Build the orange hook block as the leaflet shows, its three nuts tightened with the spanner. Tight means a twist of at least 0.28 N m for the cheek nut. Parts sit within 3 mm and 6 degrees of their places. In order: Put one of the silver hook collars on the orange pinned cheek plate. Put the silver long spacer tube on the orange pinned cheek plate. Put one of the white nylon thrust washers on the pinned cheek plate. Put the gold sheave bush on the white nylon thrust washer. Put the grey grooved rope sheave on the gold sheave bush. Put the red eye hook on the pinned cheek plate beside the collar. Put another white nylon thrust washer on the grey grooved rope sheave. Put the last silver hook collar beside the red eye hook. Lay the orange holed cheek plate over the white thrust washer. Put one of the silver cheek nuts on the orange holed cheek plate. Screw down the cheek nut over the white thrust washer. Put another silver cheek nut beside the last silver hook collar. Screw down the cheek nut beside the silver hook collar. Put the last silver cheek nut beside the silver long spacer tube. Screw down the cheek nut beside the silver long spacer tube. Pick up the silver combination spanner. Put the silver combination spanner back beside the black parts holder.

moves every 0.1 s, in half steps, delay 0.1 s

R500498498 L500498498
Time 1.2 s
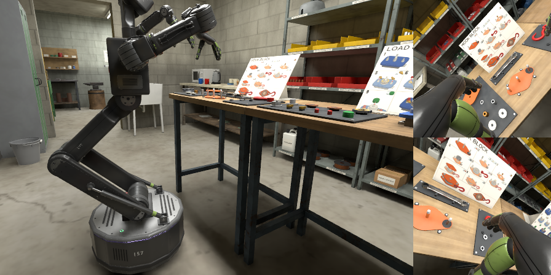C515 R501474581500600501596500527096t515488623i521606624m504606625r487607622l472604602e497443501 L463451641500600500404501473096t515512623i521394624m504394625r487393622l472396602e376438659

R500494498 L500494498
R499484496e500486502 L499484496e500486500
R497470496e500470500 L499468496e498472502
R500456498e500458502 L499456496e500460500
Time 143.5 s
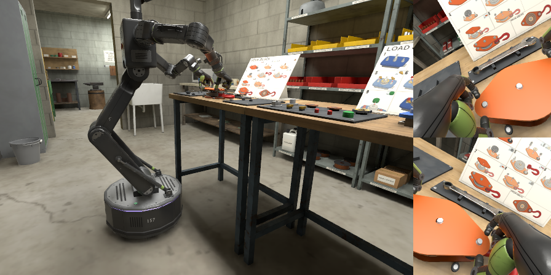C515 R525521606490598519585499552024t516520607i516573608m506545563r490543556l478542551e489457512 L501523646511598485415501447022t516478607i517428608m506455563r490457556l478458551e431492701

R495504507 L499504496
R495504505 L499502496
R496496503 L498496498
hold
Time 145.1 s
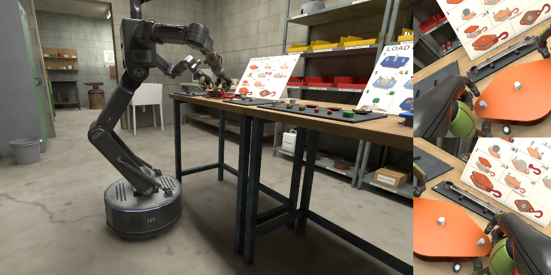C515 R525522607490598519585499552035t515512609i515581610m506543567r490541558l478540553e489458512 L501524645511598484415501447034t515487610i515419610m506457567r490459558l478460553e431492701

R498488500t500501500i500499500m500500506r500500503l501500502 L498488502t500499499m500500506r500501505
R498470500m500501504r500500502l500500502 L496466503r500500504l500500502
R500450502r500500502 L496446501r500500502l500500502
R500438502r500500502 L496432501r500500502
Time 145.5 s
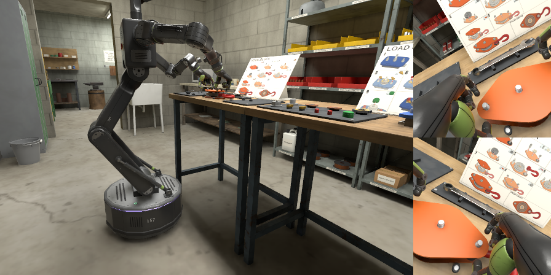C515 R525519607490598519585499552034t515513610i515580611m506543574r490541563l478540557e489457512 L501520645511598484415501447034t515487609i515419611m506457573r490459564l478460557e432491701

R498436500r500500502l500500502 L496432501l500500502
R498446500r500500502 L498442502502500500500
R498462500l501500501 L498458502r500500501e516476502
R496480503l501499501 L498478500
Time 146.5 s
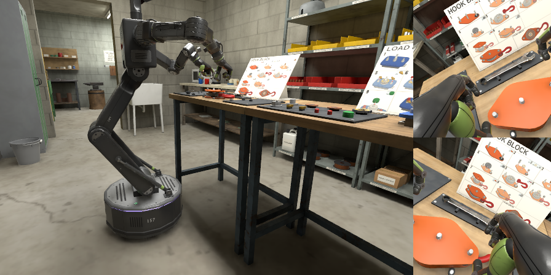C515 R525506607490598519585499552034t515513610i515580611m506544574r490541566l479539560e489452510 L501505645511598485415502447034t515487609i515419611m506457574r490460566l479461560e437484701

hold
R497498505 L496500503
hold
hold
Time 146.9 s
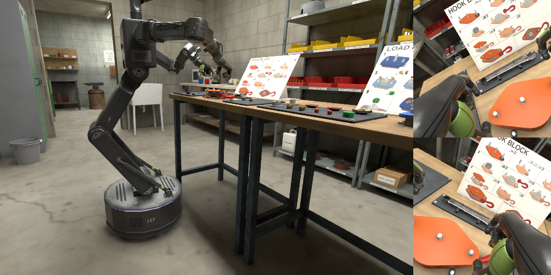C515 R525506607490598519585499552034t515513610i515580611m506544574r490541566l479539560e489452511 L501505646512598485415502447034t515487609i515419611m506457574r490460566l479461560e437484701

hold
Rt501499501i500502502
Rt502494508i499508510
Rt502486513i499517513
Rt499479512i500518511
Rt499482506i501513504
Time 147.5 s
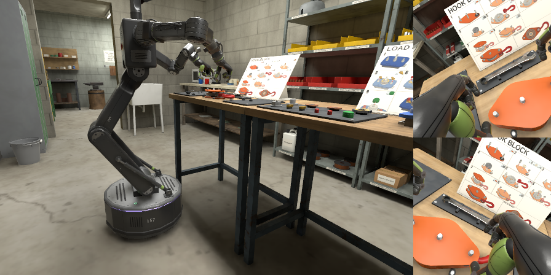C515 R525506607490598519585499552045t517507618i514590620m506544574r490541566l479539560e489452511 L501506646512598485415502447034t515487609i515419611m506457574r490460566l479461560e437484701

Ri501507500
Rt500496499i501503499
hold
hold
hold
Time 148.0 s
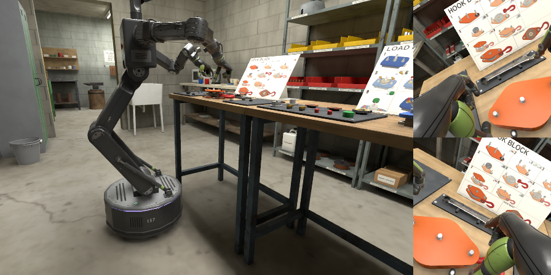C515 R525506607490598519585499552070t516488623i515603625m506544574r490541566l479539560e489452511 L501506646512598485415502447034t515487609i515419611m506457574r490460566l479461560e437484701

hold
R501496482498498498500t500516501i500488501 L493496521500504500500
R506496459498494498500 L489494546500508500500
R510496434495486497500t500514500i500488500 L483492573502514502500
R516498417491478495500t499511500i499491500 L477492588505520503500
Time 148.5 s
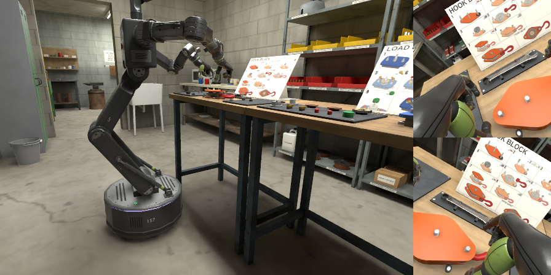C515 R526506603490598518584499554053t516500625i515593626m506544574r490541566l479539560e487452508 L500505650511598485414502449034t515487609i515419611m506457574r490460566l479461560e433484705

R517498409489474494500t499514500i499489500 L476492597507524503500e426472576
R517498409489472492500t500514500i500489500 L476492599507528503500
R519496406488472490500t500511500i500490500 L476490599507530503500
R519498408488472490500t500505500i500492500 L476492599507532503500
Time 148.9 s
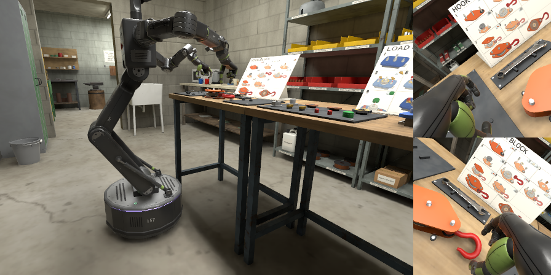C515 R530506584492599509573499568032t515515624i515581626m506544574r490541566l479539560e477450497 L495504670506599488406501465034t515487609i515419611m506457574r490460566l479461560e418478721

R517506409491472491500i501494499l500500499 L478492598508532503500
R515516413493474491500t500501500i500495500l500500499 L476492599508534501500
R510534432493482493500t500503500i500496500l501500500 L476492597508534501500
R506548457495488495500i500497500l501500500 L476492599508532501500
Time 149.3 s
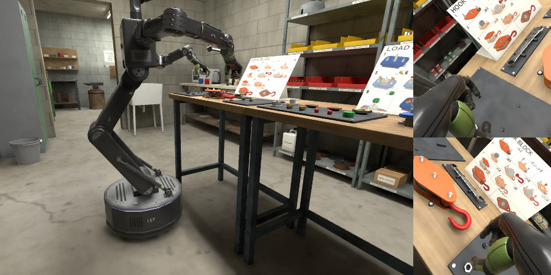C515 R534507564498600502558499581023t515520624i515572625m506544574r490541566l479539559e468449490 L490502691502600492401501489034t515487609i515419611m506457574r490460566l479461560e401472730

R501550482t501512498i501489498m500500498r500500498l500500499 L478492598508528501500
R499538494t500503499i500495499m500500501r500499500l499500500 L478492596506526499500
R498520500t500499500i500501500m500500501l500500501 L479496588506522499500
L481500576504516499500
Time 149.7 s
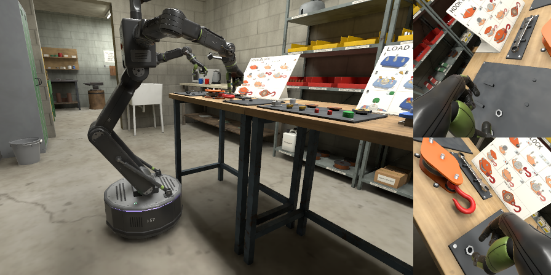C515 R535517558500600500554500584010t516528623i516564624m506543573r490540565l479539559e468450490 L485500712500600497401500510034t515487609i515419611m506457574r490460566l479461560e389467734

R498498500t500497501r500500501 L486510553502510500500
L490518530502506500500
L494514513
hold
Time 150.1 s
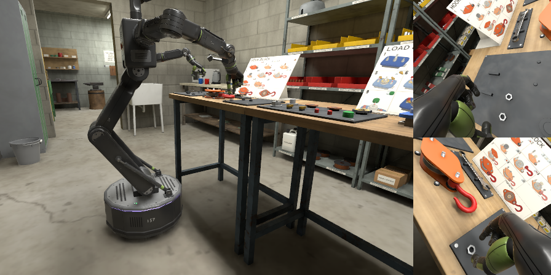C515 R535518558500600500554500584018t515524624i516569625m506543574r490540566l479539560e468450490 L482503724500600499402500519034t515487609i515419611m506457574r490460566l479461560e385466735

hold
hold
R498508500500490500500
R496520501500480500500
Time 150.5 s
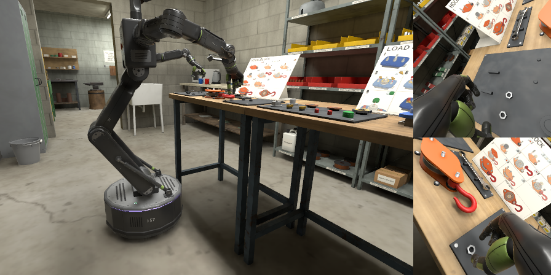C515 R535518558500600500553500585018t515524624i516569625m506543574r490540566l479539560e468450490 L482503725500600499402500519034t515487609i515419611m506457574r490460566l479461560e385466735

R496530501500476500500
R496534501500478500500
R498526500500486500500
R498516498e509498505
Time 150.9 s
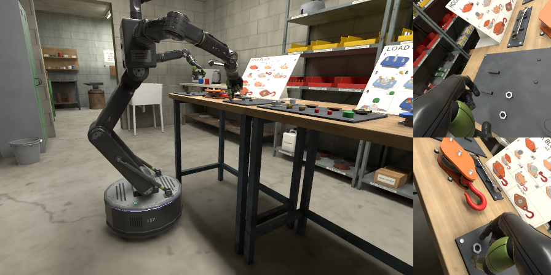C515 R535525558500600500539500592018t515524624i516569625m506543574r490540566l479539560e471452492 L482503725500600500402500519034t515487609i515419611m506457574r490460566l479461560e385466735

R498506498
Ri499501500
hold
Rt500506500i499497500
hold
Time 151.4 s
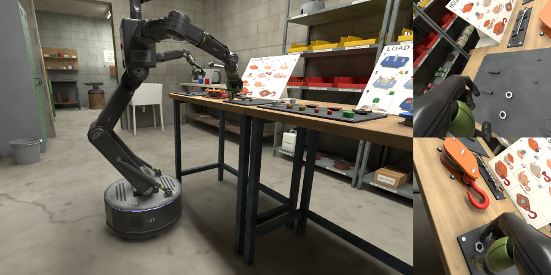C515 R535526558500600500538500592018t515524624i515569625m506543574r490540566l479539560e472452493 L482503725500600499402500519034t515487609i515419611m506457574r490460566l479461560e385466735

Ri500496500
Rt500505500i500496500
Rt500505500i501496500
Rt500505500i501496500
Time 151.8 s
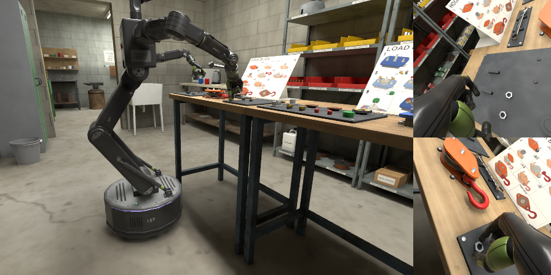C515 R535526558500600500538500592011t515529625i515566625m506543574r490540566l479539560e472452493 L482503725500600499402500519034t515487609i515419611m506457574r490460566l479461560e385466735

Rt500506499i501496500
Rt500506499i500496500
Rt500503499i499499500
Rt500507498i500494498m500500499r500500499l500500499
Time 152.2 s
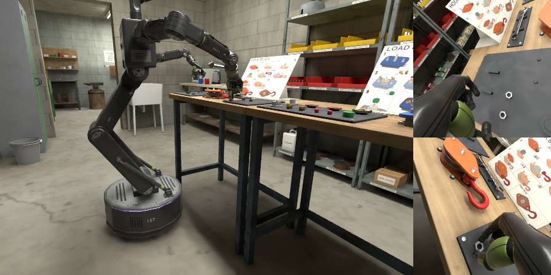C515 R535526558500600500538500592006t515532625i516562626m506543574r490540566l479539560e472452493 L482503725500600499402500519034t515487609i515419611m506457574r490460566l479461560e385466735

Rt501513496i501490496m500500497r500500497l500500497
Rt502516495i502487495l501500497
Ri502487496m500500497r500500497
Rm500500497r500500497l501501497
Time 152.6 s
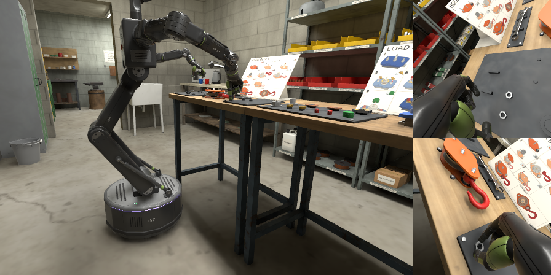C515 R535526558500600500538500592005t515533624i515562625m506544572r490540563l479539557e472452493 L482503725500600499402500519034t515487609i515419611m506457574r490460566l479461560e385466735

Rm500500497
Rm500500497r500500497
Rm500500497r500500497l500500498
R498498500
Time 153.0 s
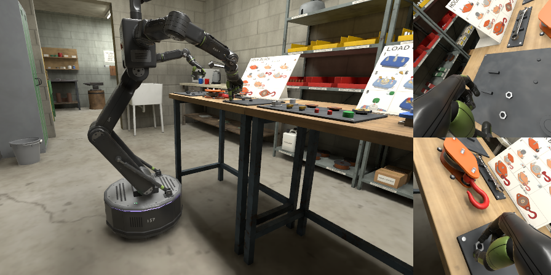C515 R535526558500600500538500592005t515533624i515562625m506544568r490540560l479540555e472452493 L482503725500600499402500519034t515487609i515419611m506457574r490460566l479461560e385466735

R498482500m500500497r500501497l500500498
R498460502
R497428508t501514496m500500497l500501498
R493408519500502500500
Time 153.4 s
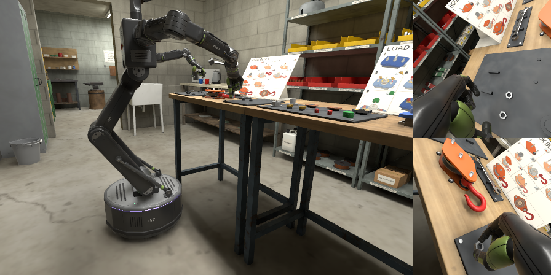C515 R535521559500600500538500592005t515533624i515562625m507544565r490541557l479540552e471451492 L482503725500600500402500519034t515487609i515419611m506457574r490460566l479461560e385466735

R483418547500504500500m500501498r500501499
R475444578500504500500
R470472599500504500500
R469490604500506500500r499502499l500501499 L500500500
